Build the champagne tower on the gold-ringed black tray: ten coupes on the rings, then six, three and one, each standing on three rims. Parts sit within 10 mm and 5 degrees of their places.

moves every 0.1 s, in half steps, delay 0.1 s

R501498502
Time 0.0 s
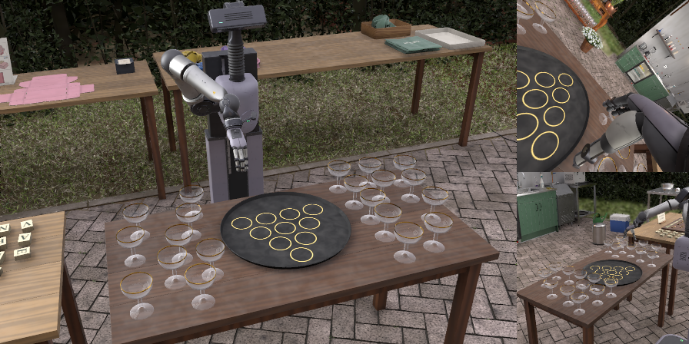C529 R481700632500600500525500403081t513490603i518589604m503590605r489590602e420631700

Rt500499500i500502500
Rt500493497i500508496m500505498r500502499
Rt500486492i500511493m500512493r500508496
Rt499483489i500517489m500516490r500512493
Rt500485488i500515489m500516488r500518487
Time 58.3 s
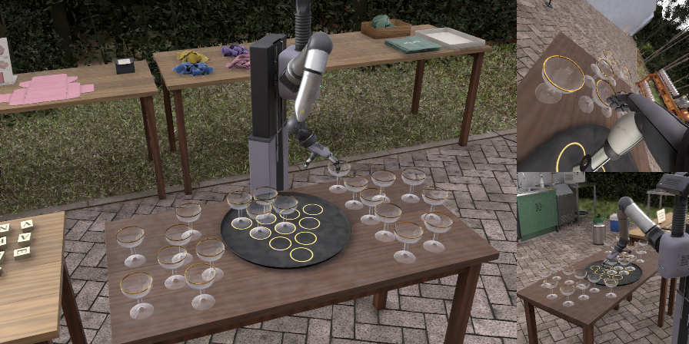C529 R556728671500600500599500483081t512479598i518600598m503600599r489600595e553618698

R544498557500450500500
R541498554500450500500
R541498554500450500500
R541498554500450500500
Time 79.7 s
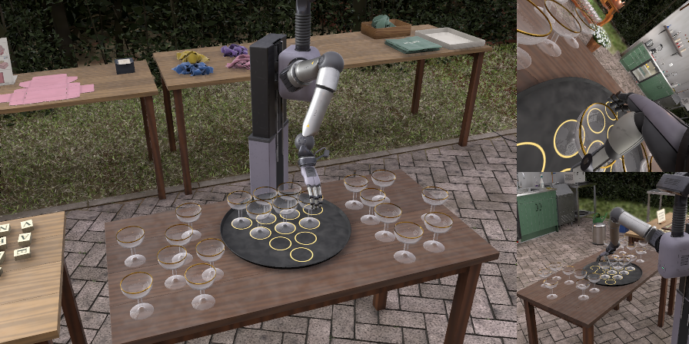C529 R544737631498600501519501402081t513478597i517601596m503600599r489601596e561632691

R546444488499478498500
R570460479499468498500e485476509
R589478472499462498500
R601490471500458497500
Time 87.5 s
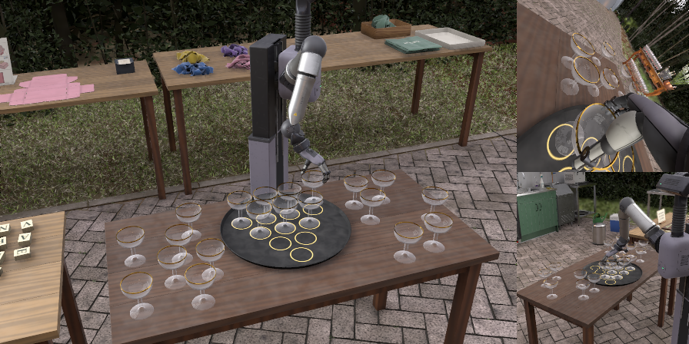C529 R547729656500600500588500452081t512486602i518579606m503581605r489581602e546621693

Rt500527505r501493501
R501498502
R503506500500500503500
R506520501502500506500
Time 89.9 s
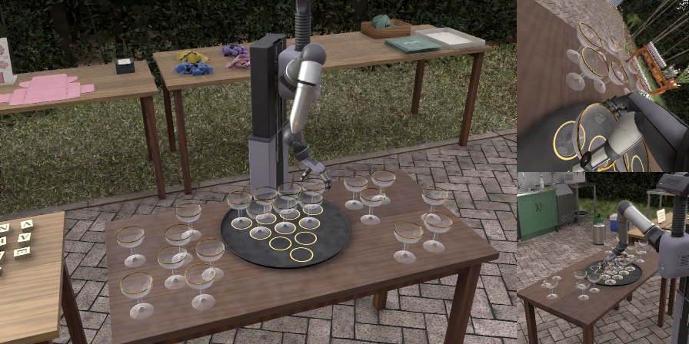C529 R548737656497600501587503452081t513477596i518593601m503595602r489594600e546626689

Rt500503502i500503498r500505497
R499482498500502500500e498488507
R497452492500504500500e503468523
R488430474499512498500
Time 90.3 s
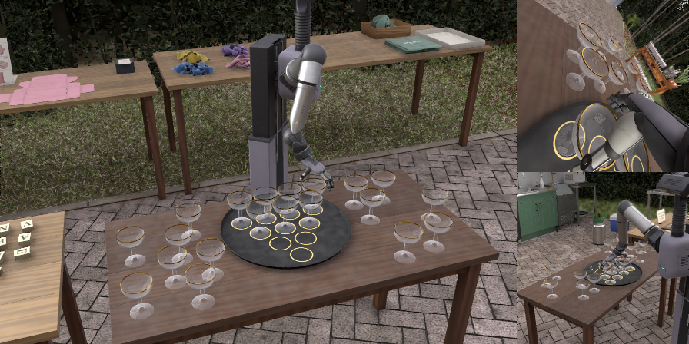C529 R548736656497600502587503451081t513479598i518600597m503600599r490600596e546624691

R475424448499524498500
R465434421499536498500
R457446402499544498500
R452452391496546498500
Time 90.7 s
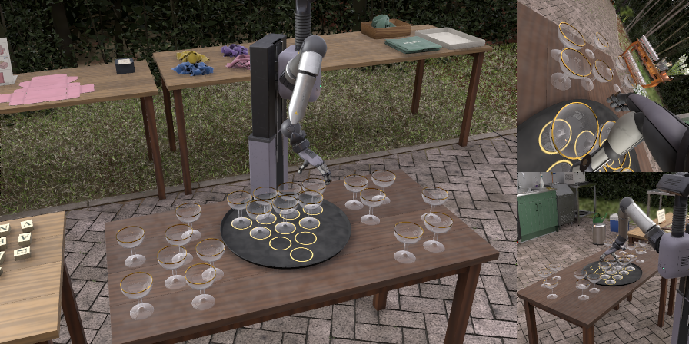C529 R544725647498600501580502440081t513479598i518600597m503600599r490600596e547620694

R447454385496548498500
R446454383496548498500e490522480
R446454380499548498500
R446454380499548498500
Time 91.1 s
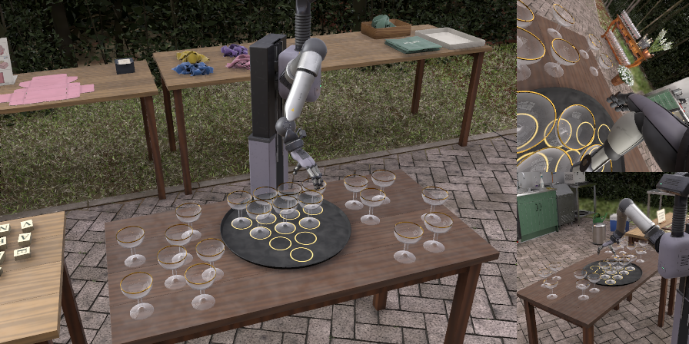C529 R536718628500600500561500421081t513479598i518600597m503600599r490600596e546624691

R446454380500546500500
R446454380498546501500
R446454380498544501500
R450456385498542501500
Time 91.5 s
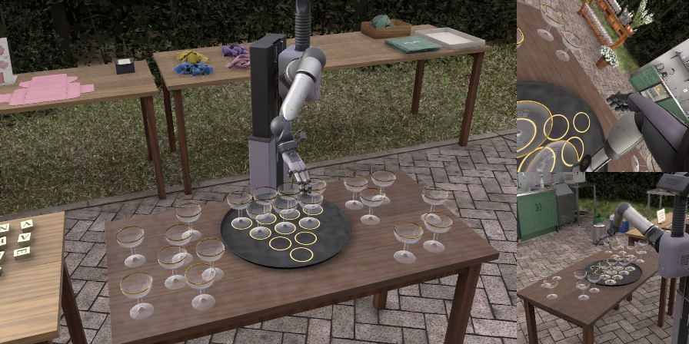C529 R526711608500600501538501408081t513479598i518600597m503600599r490600596e545633685

R453458393497538500500
R462468418497530500500
R478480451
hold
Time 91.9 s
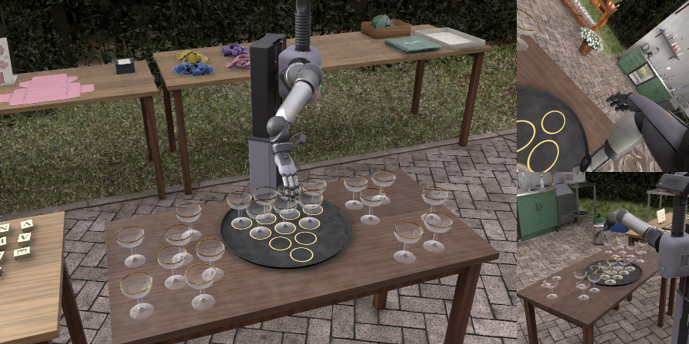C529 R520705593500600501521501402081t513479598i518600597m503600599r490600596e542643681

hold
R501496502
hold
hold
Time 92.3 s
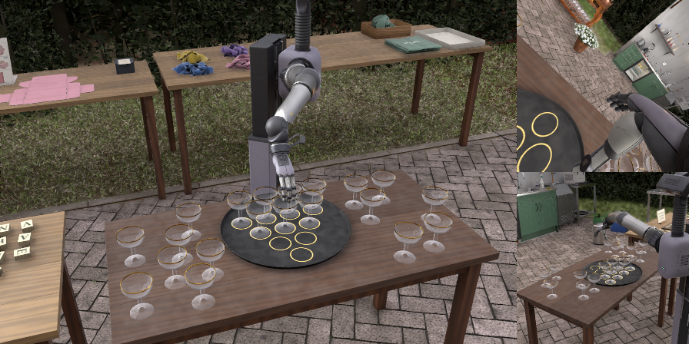C529 R518704590500600500517500402081t513479598i518600597m503600599r490600596e540645680

B497496500
B493490500
B488483500
B484477500
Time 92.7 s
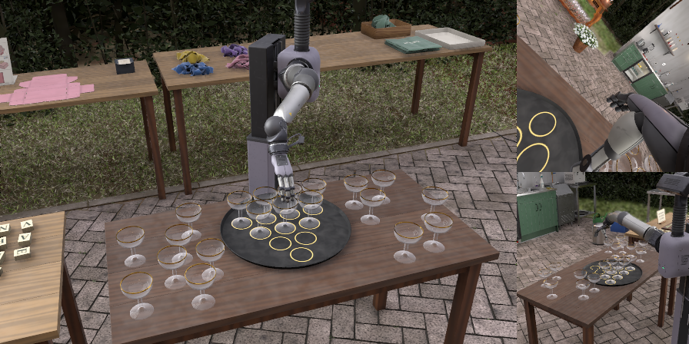C529 R515704588500600500517500402081t513479598i518600597m503600599r490600596e536645677

B479471499
B475465499
B471459500
B468454500
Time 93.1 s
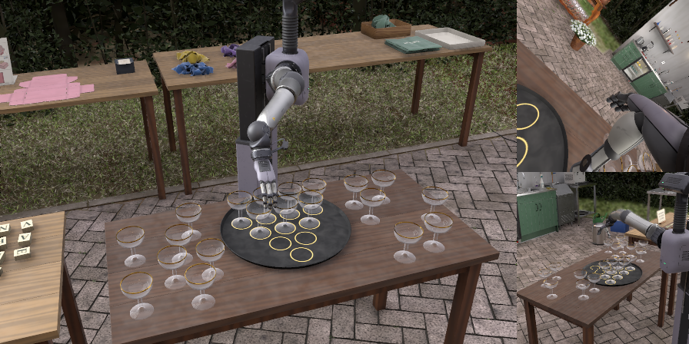C529 R499704578500600500517500402081t513479598i518600597m503600599r490600596e521645668

B465450499
B463447499
B461445499
B459443499
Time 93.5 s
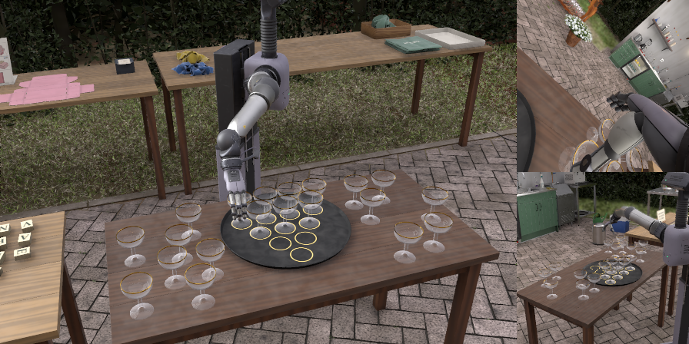C529 R475704563500600500517500401081t513479598i518600597m503600599r490600596e497645653

B458442499
B459441500
B460442500
B460444499
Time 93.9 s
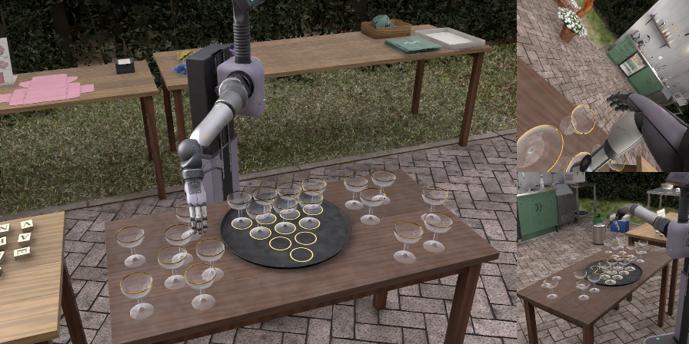C529 R449704547500600500517500401081t513479598i518600597m503600599r490600596e471645637

B461446499
B464449499
B467453500
B470457500
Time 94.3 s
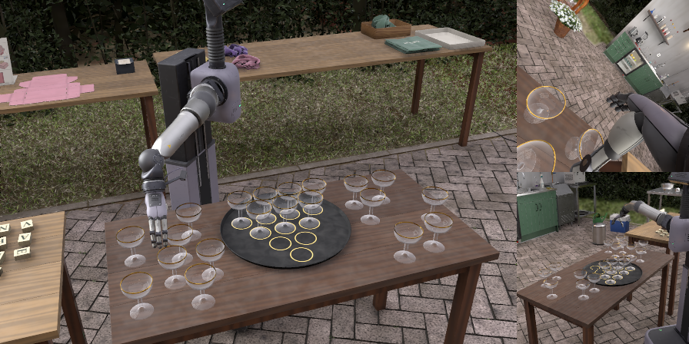C529 R425704533500600500517500401081t513479598i518600597m503600599r490600596e448645623

B474462500
B478468499
B482475499
B486481500
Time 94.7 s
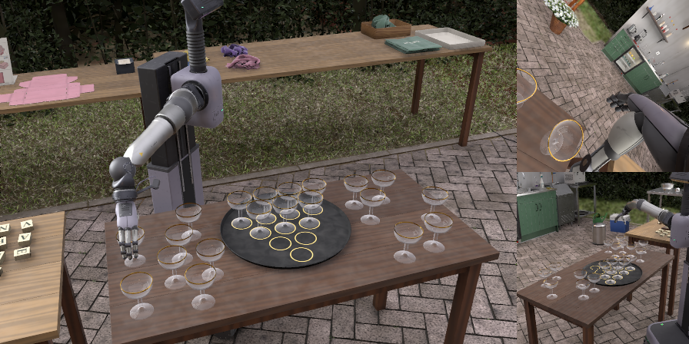C529 R410704523500600500517500401081t513479598i518600597m503600599r490600596e433645614

B491488500
B496494500
hold
hold
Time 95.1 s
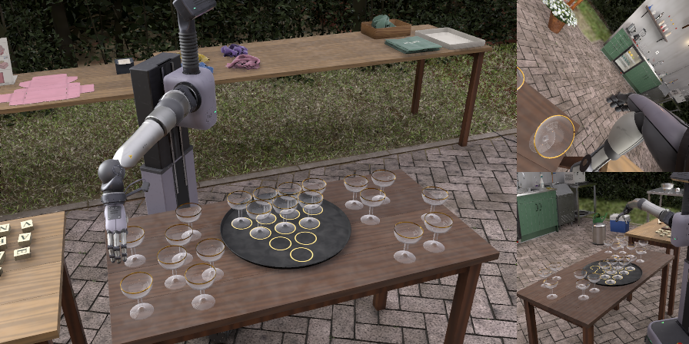C529 R406704522500600500517500401081t513479598i518600597m503600599r490600596e429645611

hold
hold
R505528504
R512558506
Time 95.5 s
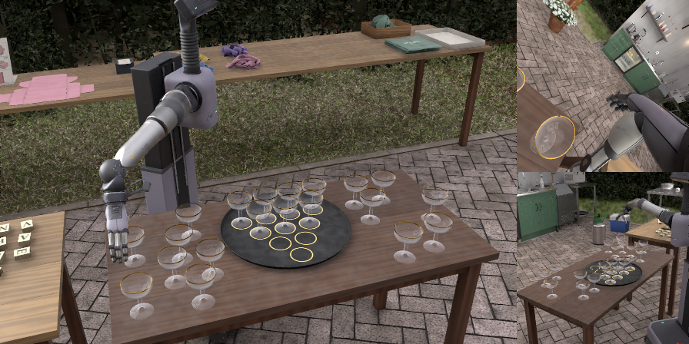C529 R407704522500600500517500401081t513479598i518600597m503600599r490600596e429645611

R520588510
R523602510
R520602510
R517588509
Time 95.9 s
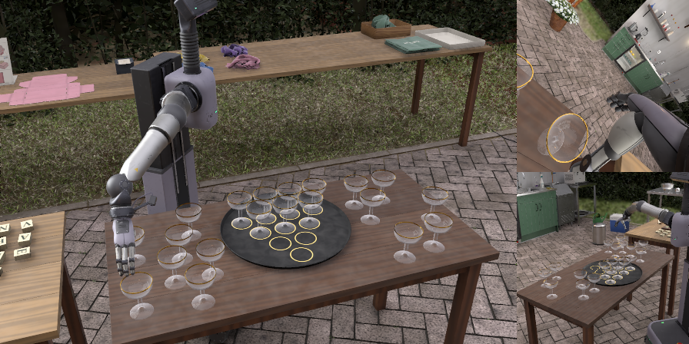C529 R410720523500600500517500401081t513479598i518600597m503600599r490600596e430651610

R512558509
R508530507
hold
hold
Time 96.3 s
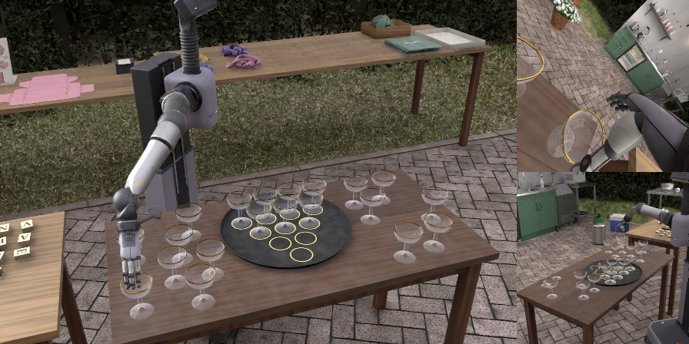C529 R412728523500600500517500401081t513479598i518600597m503600599r490600596e430654609

hold
hold
R500510503
R500522503
R500538503
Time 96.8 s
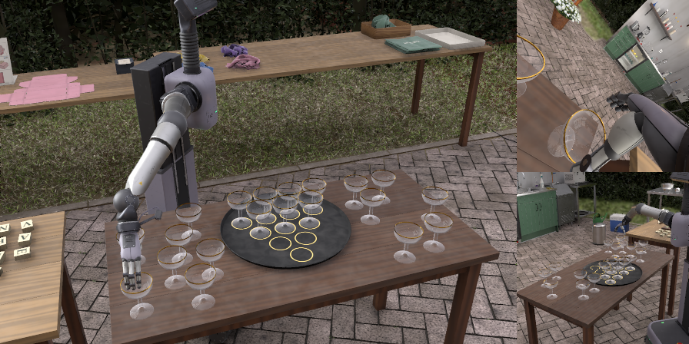C529 R411730523500600500517500401081t513479598i518600597m503600599r490600596e430655609

R501546502
R501546502
R501538502
R500524503
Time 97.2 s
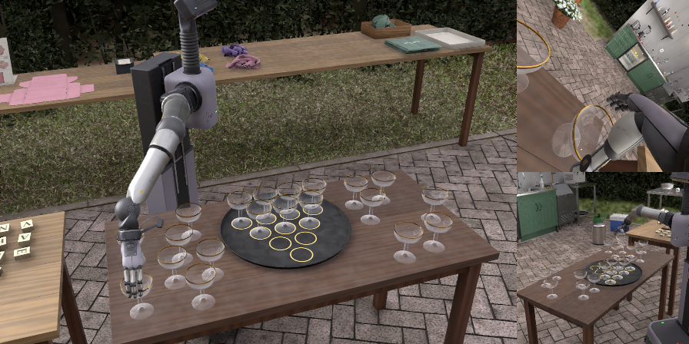C529 R411737523500600500516500401081t513479598i518600597m503600599r490600596e428660609

hold
hold
hold
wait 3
R501496504
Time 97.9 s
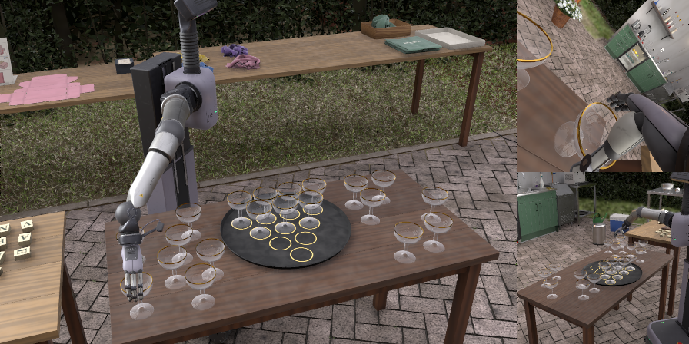C529 R411739523500600500517500401081t513479598i518600597m503600599r490600596e428662609

hold
hold
hold
Rt500502501i500497502m500495503r500495503
Rt500511506i500489507m500487506r500488506
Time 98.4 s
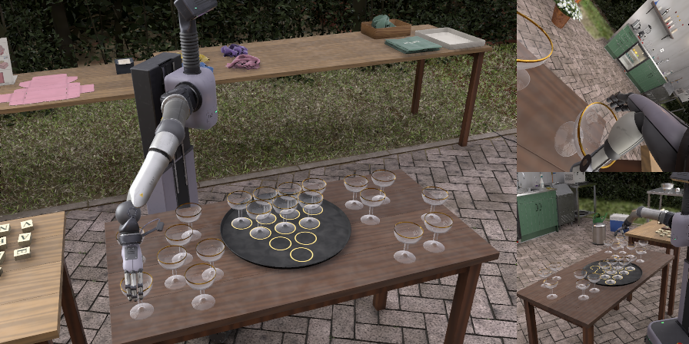C529 R411739523500600500517500401081t513479598i518600598m503600599r490600596e428661609

Rm500487505r500488506
Rt500509505i500487506m500488504r500488503
Rt500502501i500486503m500490501r500490501
Ri500492501m500492500r500488500
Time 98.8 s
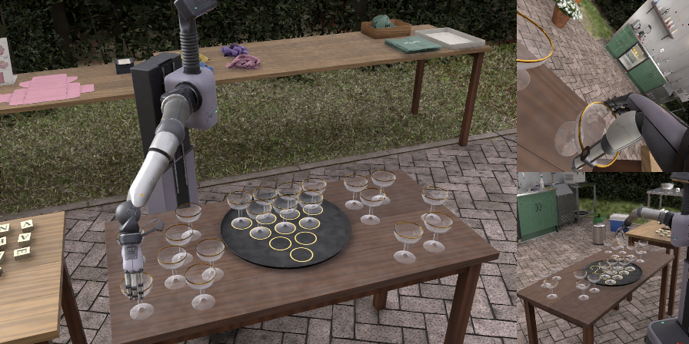C529 R411738524500600500516500401081t512488603i518588605m503587605r490586602e428661609

Rt500513503i500499500m500498500r500498500
Rt501527505i499499501m500497501
Rt501537504i499493502m500495501r500503500
Rt500531503i499487503m500490501r500495501
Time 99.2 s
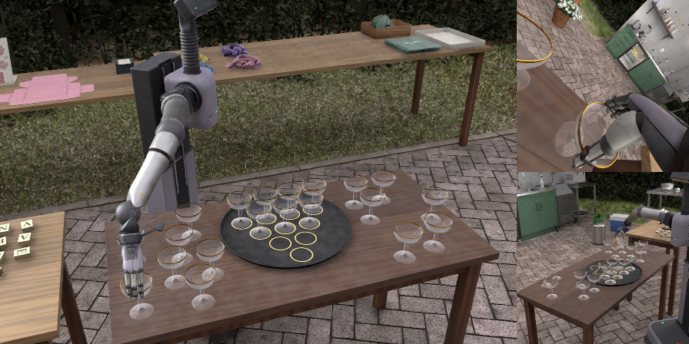C529 R411738524500600500517500401081t513491604i518587605m503587605r489584602e428661609

Rt499532502i500480503m501484499r501492501
R501500502500500500500t499531502
R501500502
Ri499484503m500486500
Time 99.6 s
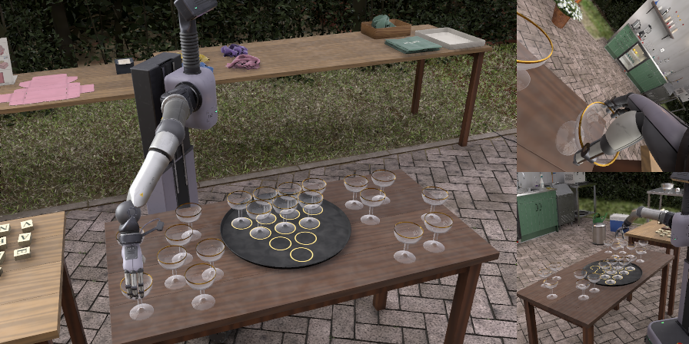C529 R412738524500600500517500401081t513491604i518584605m504585605r489584602e428661609

hold
R500486503
R500460503e501470502
R501424502
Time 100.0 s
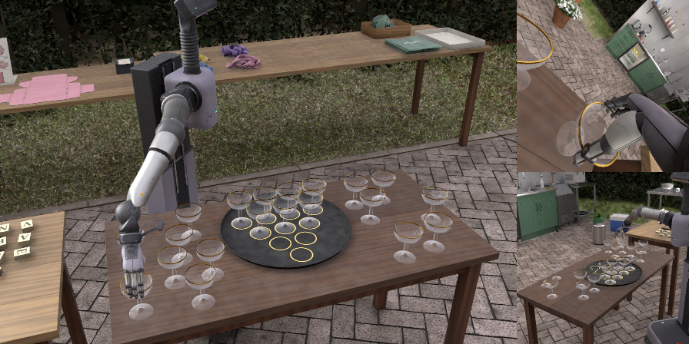C529 R411737523500600500516500401081t513491604i518585605m503585605r489583602e428660609

R502386503
R504364505
R504358505t498534502
R513376510500498500500
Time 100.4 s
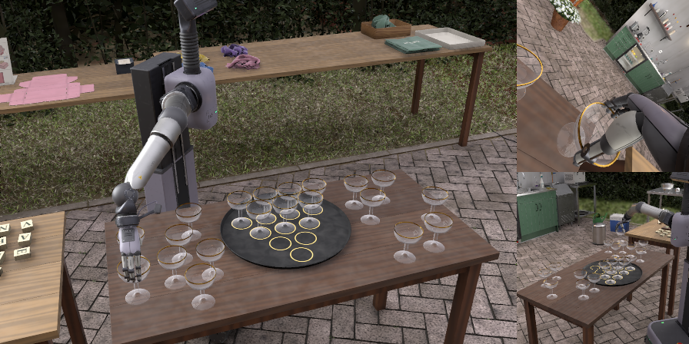C529 R412718524500600500517500401081t513491604i518585605m503585605r489583602e432648611

R529406518500494500500
R557438532500488500500
R588464549500482500500e555442536
R613482562501478502500e564440544
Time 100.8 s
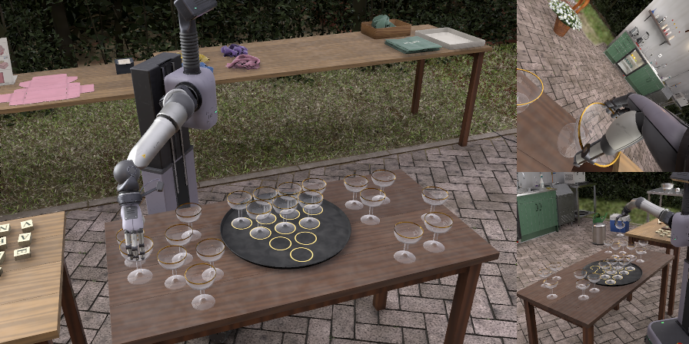C529 R419706527500600500522500402081t513491604i518585605m503585605r489583602e439639615

R626492569501474502500
R630496571501472502500
R632498573500472500500
R632498573500470500500
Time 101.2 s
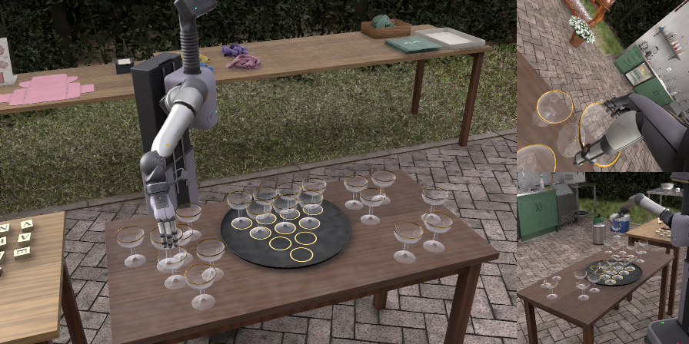C529 R440705538500600500536500407081t513491604i518585605m503585605r489583602e450630623

R632498573500470500500
R633496572500468500500
R633498572502468499500t498533502i499485502r501493501
R632498573502468499500e541482550
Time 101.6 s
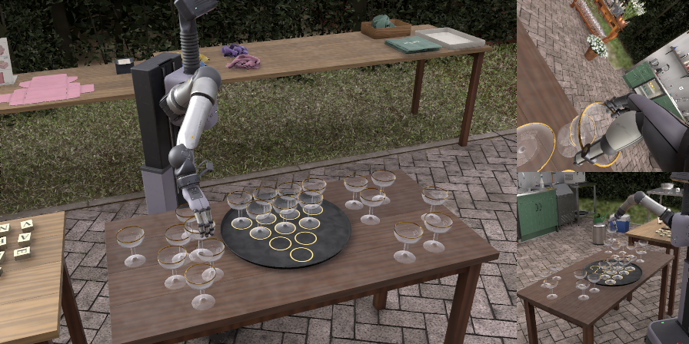C529 R459705548500600500550500413081t513491604i518585605m503585605r489583602e457626630

R632498573500468500500e539484548
R632496573500468500500
R632496573500466500500
R632498573500466500500
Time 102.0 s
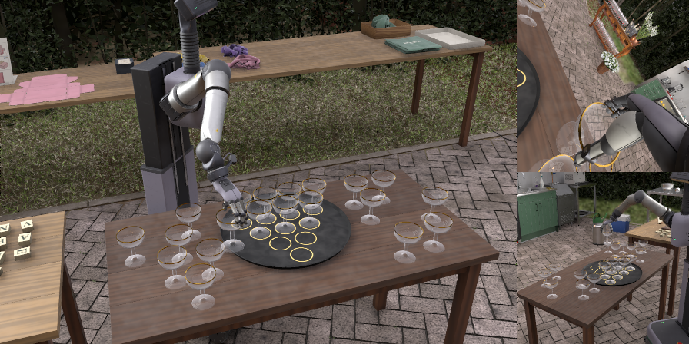C529 R483705561500600500566500425081t512491604i518584605m503585605r489583602e466624641

R632498573500466500500
R630500571500468500500
R628504571502468499500
R618522566502472499500
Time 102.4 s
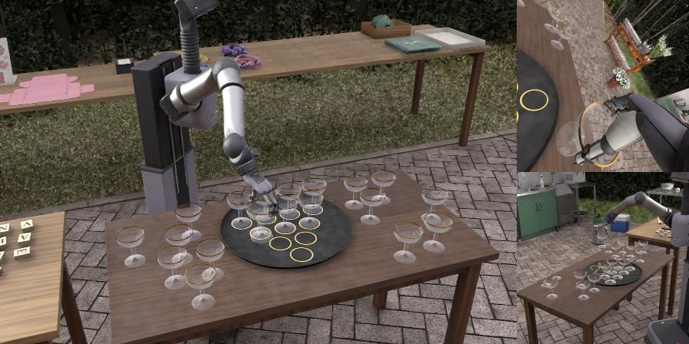C529 R505706572499600500579501439081t512491604i518584605m503585605r489583602e473625648

R608548558499474498500
R597574554499478498500
R589594550500480500500
R581598546500482500500
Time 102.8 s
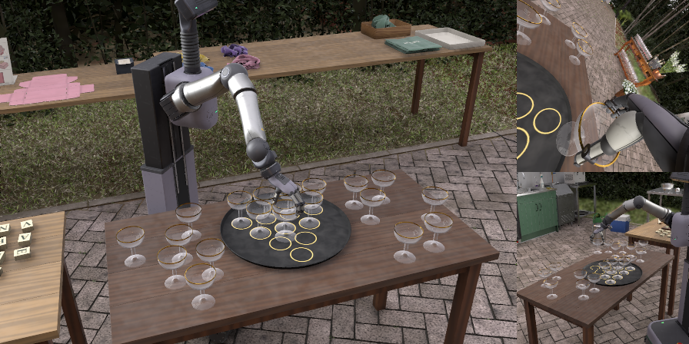C529 R522716581499600500587501450081t512491604i518584605m503585605r489583602e479633650

R569592540500484500500
R552570531499488498500
R527540519
hold
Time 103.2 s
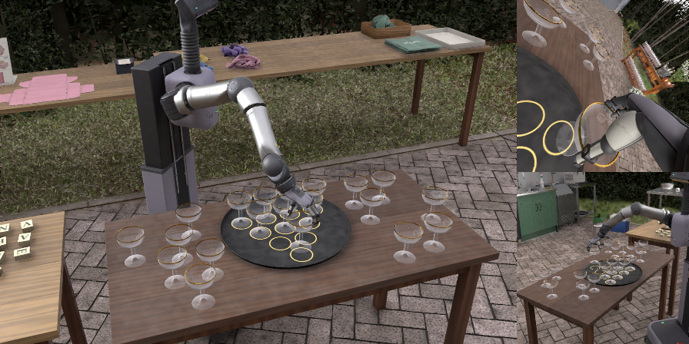C529 R531729586499600500590501457081t512491604i518584605m503585605r489583602e483643648

Rt499532503r502492501
hold
hold
R499512506
R497524510
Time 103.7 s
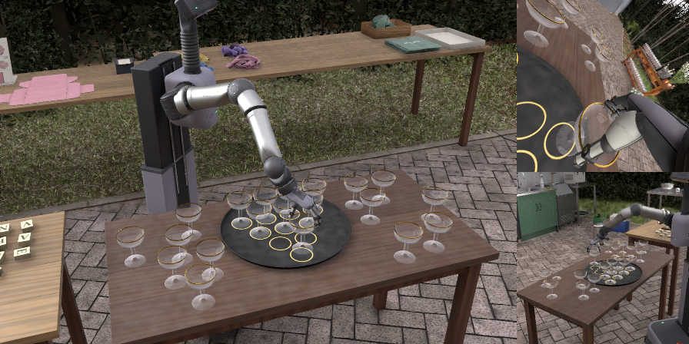C529 R532730586500600500590500457081t512490603i518584605m503585605r490583602e483643648

R497532510
R498530507500500500500i499488502r501493501
R498524504
R500520503
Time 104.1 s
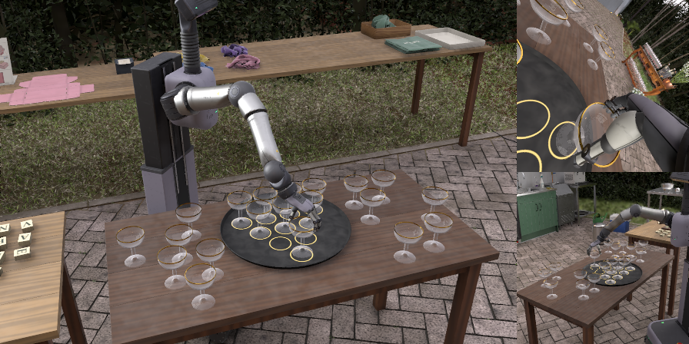C529 R532735587500600500590500457081t512491604i518584605m503585605r490583602e483646647

R500512503
R500506503
hold
hold
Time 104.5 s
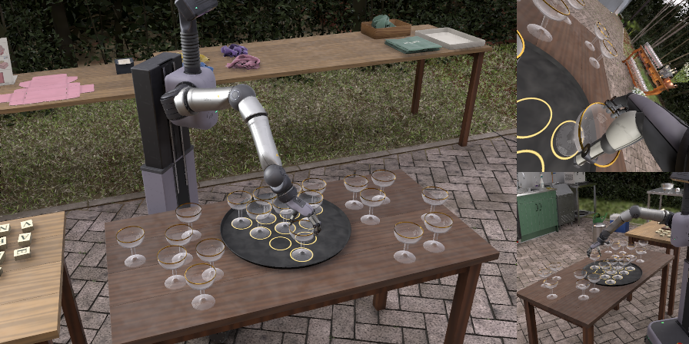C529 R532737587500600500590500457081t512491604i518584605m503585605r490583602e483647647

Rt500524504i499491502m500489501r501495501
Rt500508502i500497501m500496500r500498500
Rt500499500i500501500m500501500r500501500
Rt500498499i500501500m500502500r500502500
Rt500497498i500502500m500503500r500503500
Rt500496497i500502499m500504499r500503500
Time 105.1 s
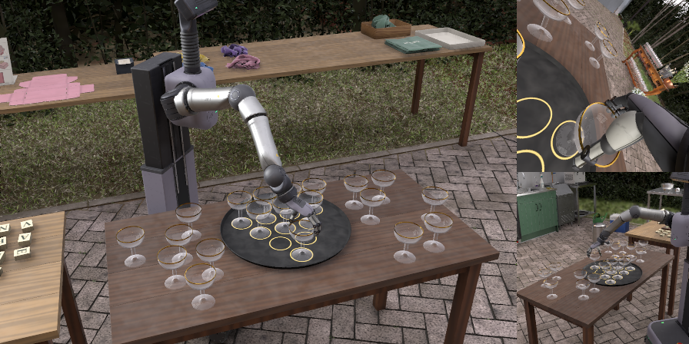C529 R532737587500600500590500457081t512488603i518587605m503587605r489585602e483647647

Rt500491495i500513493m500513494r501512495
Rt499492496i500514491
Rt500495497i500515489r500511495
Ri500506495r500506497
